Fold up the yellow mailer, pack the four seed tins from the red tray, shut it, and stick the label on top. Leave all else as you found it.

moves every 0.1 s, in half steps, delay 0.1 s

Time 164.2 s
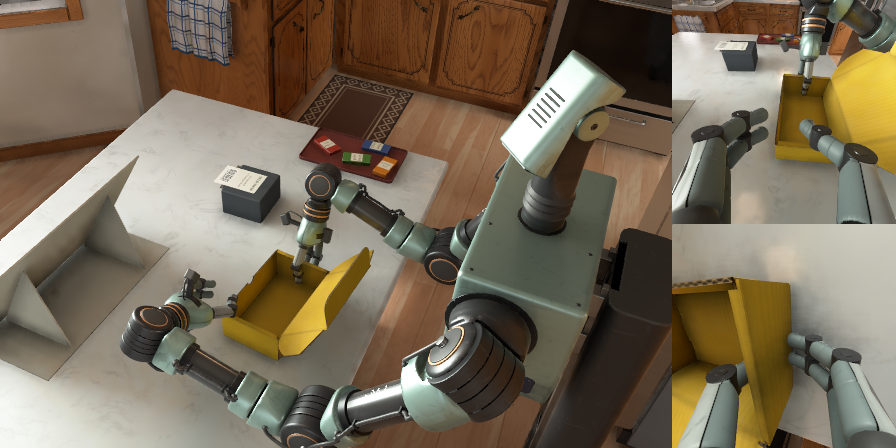C542 R495781520482593468545537581007t500487645i512511645m488512646e576750507 L454748470538547580590500457034t500526645i512475647m488475646e504738394

R555500589499514499500 L520494444513504516500
R555498589499516499500 L533498456514504520500
R556498588500516500500 L536498456514502520500
R552498584500514500500 L536498456514502520500
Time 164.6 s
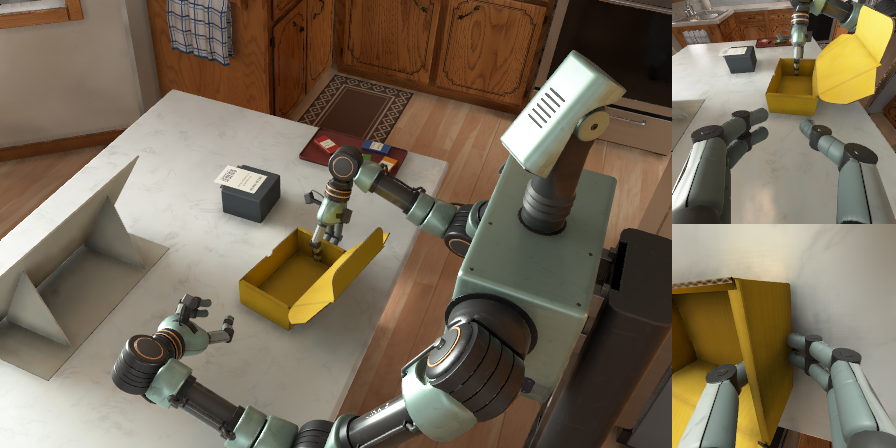C542 R506781538479593469553537576007t500487645i512511645m488512646e589747524 L456746456535545582589512456034t500526645i512475647m488475646e507741380

R549500578500514500500 L534498455514504520500
R543498572499514501500 L534498455515504518500
R539498562499512501500 L533500456515504518500
R534498551500508500500 L533500456514504520500
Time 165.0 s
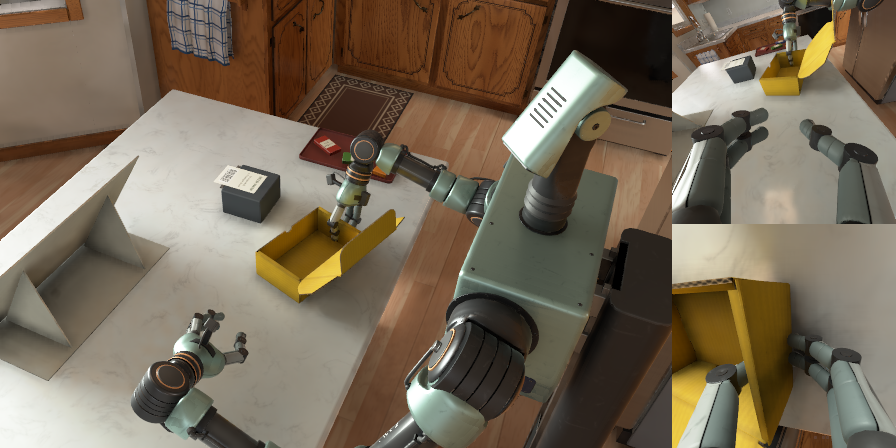C542 R516781555475593471561538570007t500487645i512511645m488512646e601740538 L463746447530541586585529456034t500526645i512475647m488475646e515745366

R527498541500506500500 L533500456514502520500
R518498530501506501500 L534500455515502518500
R513498516 L534498455515504518500
R506498506 L533498454514504520500
